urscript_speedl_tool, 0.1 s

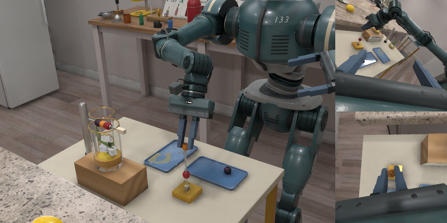R 16 532 895, -20 86 -46, -91 0 40, 16. L 332 416 1026, -98 20 9, 1 -37 93, 110. Base. Camera 695, -2 44 90, 100 6 0

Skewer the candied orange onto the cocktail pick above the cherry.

speedl(in_tool([-0.012, 0.007, 0.030, 0.00, 0.00, 0.00]), a=5) # right
rq_move(224) # right
speedl(in_tool([0.000, 0.000, 0.000, 0.00, 0.00, 0.00]), a=5) # left
rq_move(0) # left
set_base([0.000, 0.000, 0.00])
